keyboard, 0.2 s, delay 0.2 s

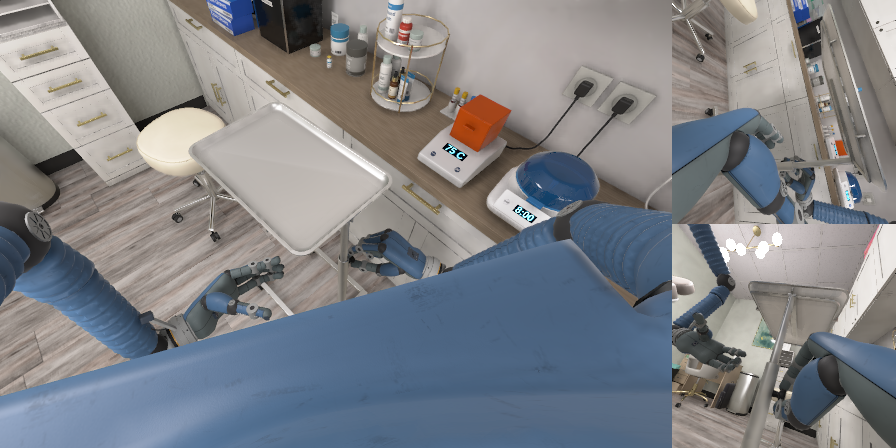R 58 865 453, -85 50 19, -40 -83 39, 7, tips 26 50 197, 29 96 199, 11 70 106, -18 66 94. L -180 761 313, 99 -12 8, 3 -38 -93, 154, tips 26 17 196, 37 -167 199, 7 -168 200, -22 -169 194. Head -16 56. Camera 1471, 0 83 56, 100 0 0

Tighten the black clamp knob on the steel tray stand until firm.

R> a1 r1 k6 l6 x7 middle 0 1 -1 ring 0 2 0
